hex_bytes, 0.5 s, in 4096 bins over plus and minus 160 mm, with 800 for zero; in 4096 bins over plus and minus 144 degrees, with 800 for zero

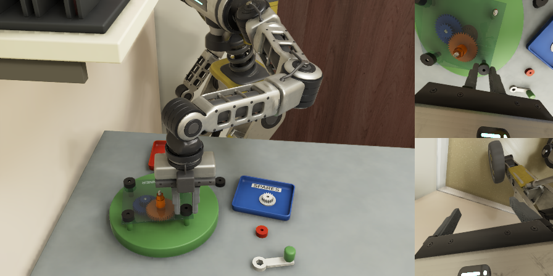R -88 1073 1535, 0 100 0, 45 0 -89, 110. L -40 614 629, 0 100 0, 100 0 7, 24. Base. Camera 1532, 0 58 82, 100 0 0

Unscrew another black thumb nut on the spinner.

8008008008008008000008027F77FE8017FE487FFB800800800
